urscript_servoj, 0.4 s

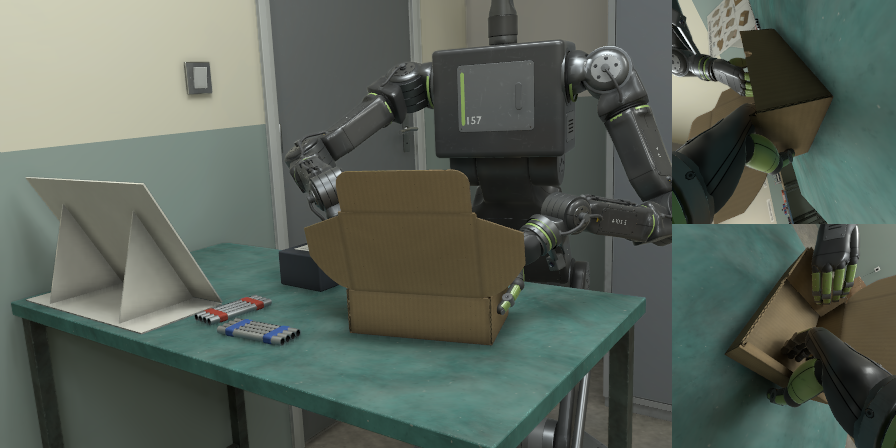R joints 58 29 -67 74 81 -66 -59, 528 -110 24, 13 -15 -98, -4 99 -15, 60, tips 15 9 125, 21 85 126, 4 84 125, -12 85 121, -28 87 109. L joints 13 24 -29 106 32 -42 -71, 529 101 47, 81 9 -58, -11 99 1, 16, tips 16 -34 123, 21 -68 125, 3 -63 125, -13 -61 121, -27 -63 109. Torso joints 422. Base. Camera 1549 375 399, -86 -46 -19, -46 88 -6
servoj([1.0075, 0.5079, -1.1708, 1.2973, 1.4216, -1.1546, -1.0377]) # right
rq_move(94) # right
set_thumb([0.015, 0.009, 0.125]) # right
set_index([0.021, 0.085, 0.126]) # right
set_middle([0.004, 0.084, 0.125]) # right
set_ring([-0.012, 0.085, 0.121]) # right
set_little([-0.028, 0.087, 0.109]) # right
servoj([0.2286, 0.4231, -0.5109, 1.8416, 0.5541, -0.7250, -1.2403]) # left
rq_move(212) # left
set_thumb([0.016, -0.034, 0.123]) # left
set_index([0.021, -0.068, 0.125]) # left
set_middle([0.003, -0.063, 0.125]) # left
set_ring([-0.013, -0.061, 0.121]) # left
set_little([-0.027, -0.063, 0.109]) # left
set_torso([0.422])
set_base([0.000, 0.000, 0.0000])

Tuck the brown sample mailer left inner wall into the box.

servoj([1.0014, 0.4961, -1.1904, 1.2842, 1.3950, -1.1492, -1.0283]) # right
rq_move(78) # right
set_index([0.021, 0.097, 0.125]) # right
set_middle([0.004, 0.083, 0.125]) # right
set_ring([-0.012, 0.084, 0.122]) # right
servoj([0.2315, 0.4223, -0.5106, 1.8380, 0.5548, -0.7258, -1.2406]) # left
rq_move(254) # left
set_thumb([0.018, -0.061, 0.112]) # left
set_index([0.020, -0.052, 0.120]) # left
set_middle([0.005, -0.051, 0.120]) # left
set_ring([-0.013, -0.062, 0.121]) # left
